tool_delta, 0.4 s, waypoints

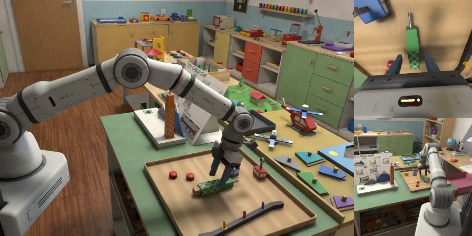R 160 612 808, -24 97 -9, 37 0 -93, 56. Base. Camera 668, 2 43 90, 100 -4 0

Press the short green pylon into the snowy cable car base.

R500502534500501500500 B500500500
